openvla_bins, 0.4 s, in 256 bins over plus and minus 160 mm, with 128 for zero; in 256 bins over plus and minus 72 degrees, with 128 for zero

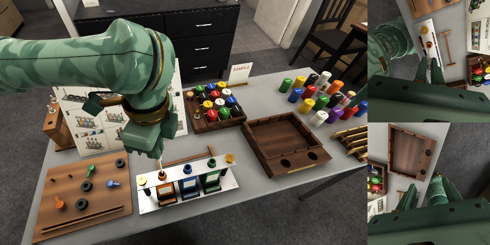R 423 -27 386, -1 62 78, 71 56 -44, 59. L -57 59 368, -1 63 77, 26 -75 61, 11. Base. Head 0 51. Camera 592, 0 -63 -78

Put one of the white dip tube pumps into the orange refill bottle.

128 128 128 128 128 128 137 127 152 160 129 129 127 0 128 128 128 128 128
